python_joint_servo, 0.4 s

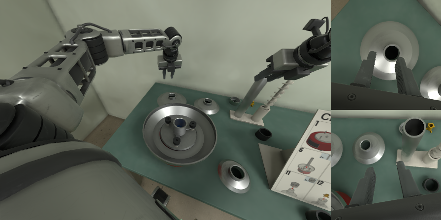R joints 89 22 -70 77 -108 75 22, 612 -38 294, 49 32 -81, 53 -85 -1, 35. L joints 98 47 -100 74 -103 81 73, 584 363 191, 25 24 -94, 70 -71 1, 32. Torso joints 339. Base. Head 35 45. Camera 107 47 494, 58 41 -71, 57 -82 0
right.servo_j([1.553, 0.377, -1.229, 1.341, -1.891, 1.308, 0.379])
right.gripper.move(0.035)
left.servo_j([1.704, 0.815, -1.742, 1.289, -1.794, 1.413, 1.281])
left.gripper.move(0.032)
torso.move(0.339)
base.move(0.000, 0.000, 0.000)
head.move(0.612, 0.786)

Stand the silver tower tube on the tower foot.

right.servo_j([1.518, 0.389, -1.193, 1.174, -1.925, 1.117, 0.226])
